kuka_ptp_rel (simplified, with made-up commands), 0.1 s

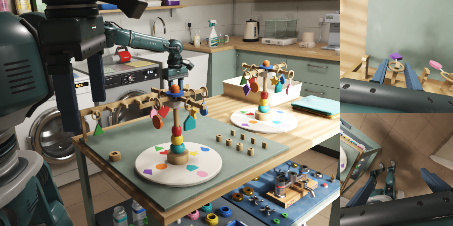R joints 123 66 -92 120 -63 107 -122, 339 -271 1237, 0 0 -100, 0 -100 0, 110. L joints 88 73 -107 50 -78 75 -75, 414 660 977, 0 0 -100, -76 -65 0, 37. Torso joints 494. Base. Camera 489 -680 1372, -8 94 -34, 100 6 -5

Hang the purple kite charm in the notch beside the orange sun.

L: PTP_REL {A1 0.43, A2 0.17, A3 0.09, A4 0.22, A5 -0.30, A6 0.42, A7 0.12}
L: GRIP(31.5)
